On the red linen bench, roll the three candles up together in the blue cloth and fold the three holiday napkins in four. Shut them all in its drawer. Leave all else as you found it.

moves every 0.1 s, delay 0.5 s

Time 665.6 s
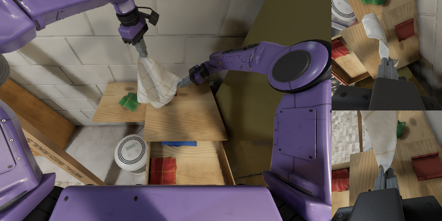C554 R520608375429570504501496600006e567531298 L475563371517596520545474585002e427518286 E500554

R523478504504502482500 L500509506496488487500
R524477503504502480500e477484486 L500510507496489487500
R524477503505502479500e474485486 L500512507496490487500
R523479502505503479500 L500514507497492487500
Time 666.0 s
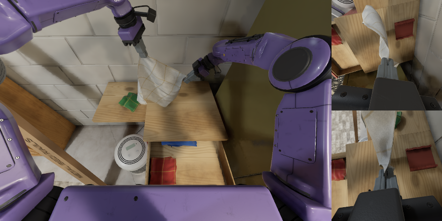C554 R527602377440580506500493600006e565529296 L475564372524595520530473592002e425518286 E500554

R520482501505503480500 L501516506498494487500
R517486501505503480500 L501518507499496487500
R514490500505503481500 L501521506499498487500
R512492500505504481500e477495489 L500526506499499488500
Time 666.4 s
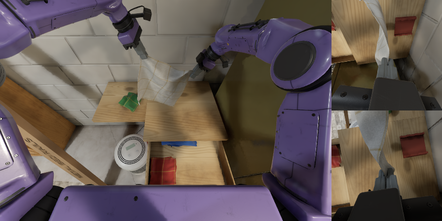C554 R535595379458590510500488599006e560524292 L475567374535592520514474596002e422520287 E500554

R510494500505504482500e481496490 L500529506500500488500
R509495500504504483500e485497492 L500530505500500489500
R508496500503503486500e487498494 L501526504500501491500
R505497500503502490500e490499496 L501519503500501493500
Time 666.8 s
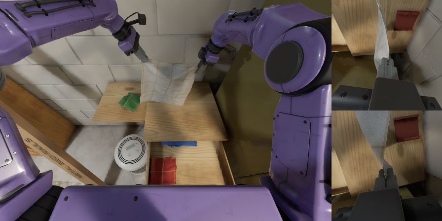C554 R542589379480597517500482598006e551520288 L475573377547586520503476597002e417523288 E500554

R503499500502501494500e494500497
hold
hold
hold
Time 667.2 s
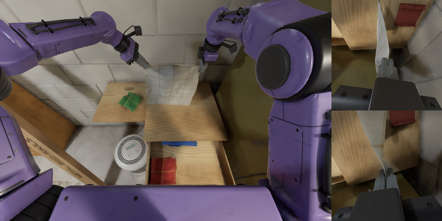C554 R546587379501597523500477597006e544518284 L475582378558579520500476597002e411529291 E500554

hold
hold
hold
hold
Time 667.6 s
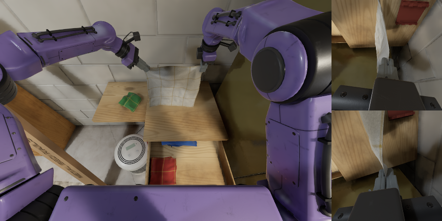C554 R547586379509597525500475597006e542518283 L475586379562576519500476597002e408533292 E500554

L500500500
hold
hold
hold
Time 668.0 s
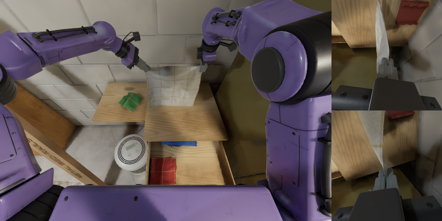C554 R547586379508597525500475597006e542518283 L475586379562576519500476597002e408533292 E500554

hold
hold
hold
hold
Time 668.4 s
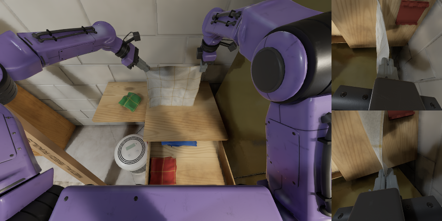C554 R547586379508597525500475597006e542518283 L475586379562576519500476597002e408533292 E500554

hold
hold
hold
hold
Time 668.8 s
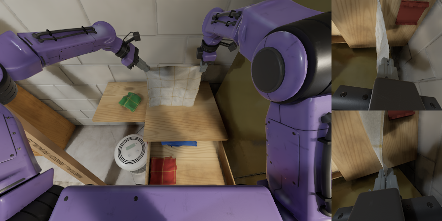C554 R547586379508597525500475597006e542518283 L475586379562576519500476597002e408533292 E500554

hold
hold
hold
hold
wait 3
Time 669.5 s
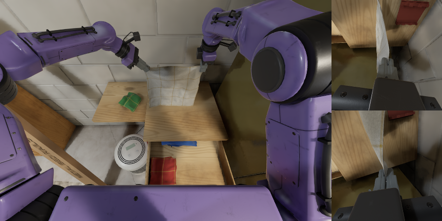C554 R547586379508597525500475597006e542518283 L475586379562576519500476597002e408533292 E500554

hold
hold
hold
hold
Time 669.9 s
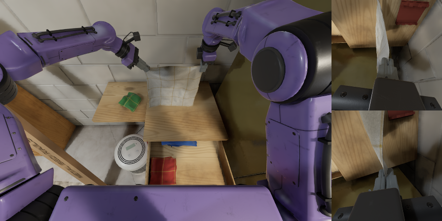C554 R547586379508597525500475597006e542518283 L475586379562576519500476597002e408533292 E500554

hold
hold
hold
hold
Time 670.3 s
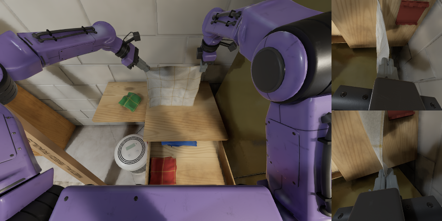C554 R547586379508597525500475597006e542518283 L475586379562576519500476597002e408533292 E500554

hold
hold
hold
hold
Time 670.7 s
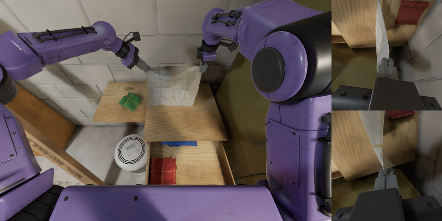C554 R547586379508597525500475597006e542518283 L475586379562576519500476597002e408533292 E500554

hold
hold
hold
hold
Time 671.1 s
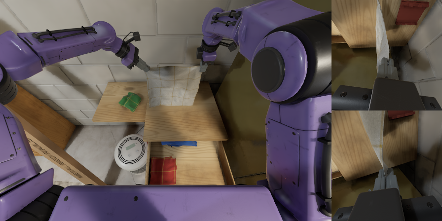C554 R547586379508597525500475597006e542518283 L475586379562576519500476597002e408533292 E500554

hold
hold
hold
hold
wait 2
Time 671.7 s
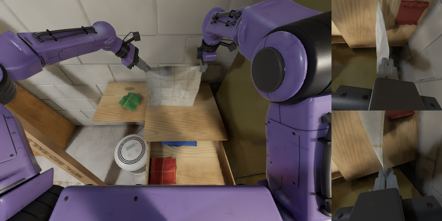C554 R547586379508597525500475597006e542518283 L475586379562576519500476597002e408533292 E500554

hold
hold
hold
hold
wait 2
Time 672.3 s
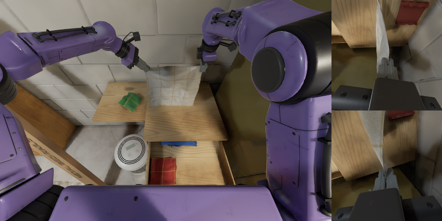C554 R547586379508597525500475597006e542518283 L475586379562576519500476597002e408533292 E500554

hold
hold
hold
hold
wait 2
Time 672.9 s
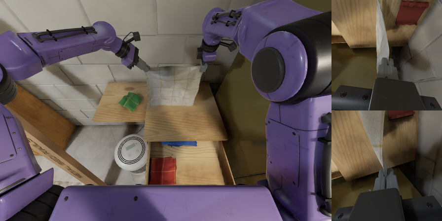C554 R547586379508597525500475597006e542518283 L475586379562576519500476597002e408533292 E500554

Re515496502
Re528494503
Re539494504
Re542497505
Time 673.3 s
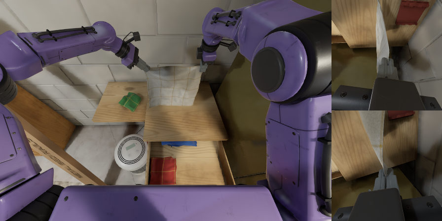C554 R547586379508597525500475597006e542518283 L475586379562576519500476597002e408533292 E500554

Re543501507
Re543505508
R499500500500500500500e542508509
Re541512510
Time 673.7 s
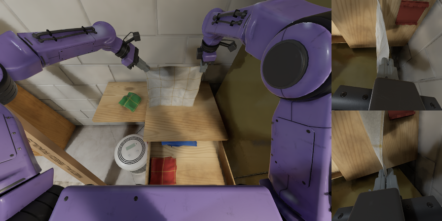C554 R547587379509597524500476597006e546517284 L475586379562576519500476597002e408533292 E500554

Re540516511
R501499500e538520511
R502499500500500499500e532520511
R504499500500501496500e516513508 L500500499
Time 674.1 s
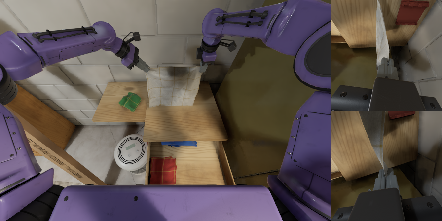C554 R547587379508597524500476597006e563518286 L475586379562576519500476597002e408533292 E500554

R505500499500502493500e501505504
R506500498500503491500e491499502 L499501498
R505501496500503491500 L499502496
R504504491499502494500 L499505491
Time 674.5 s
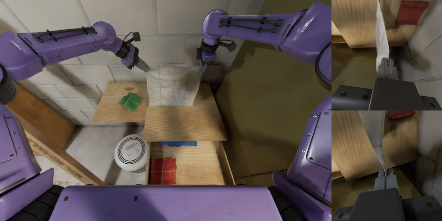C554 R546587379509597524500476597006e576523290 L475586379562576519500476597002e408533292 E500554

R503508484498500497500 L500509484499499501500
R502512477497500499500 L501512477497499501500
R501514472496500500500 L501514472496500500500
R500515472496500500500 L500515472496500500500e486499490
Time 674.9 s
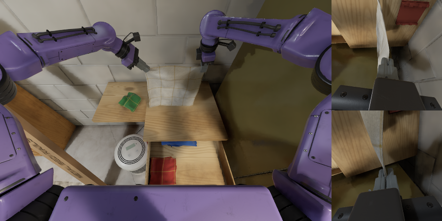C554 R549587379518596524500476597006e576524291 L475586379562576519500476597002e408533292 E500554

R499515473496500500500 L499515474
R499514475 L500514476497500500500
R500514476497500500500 L500514476497500500500
R501515475497500500500 L501515475496500500500
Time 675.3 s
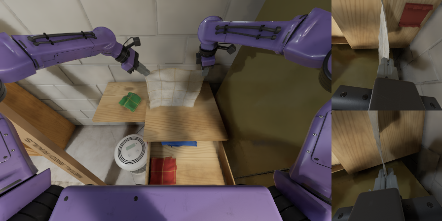C554 R549590374521595522500478597006e576523289 L475590373561577518499478597002e406532290 E500554

R501516474496500500500e510498494 L501516474497500500500
R501517473496500500500 L500517473496500500500
R500519472496500500500 L500519472496500500500
R500520470496500500500 L500520471496500500500
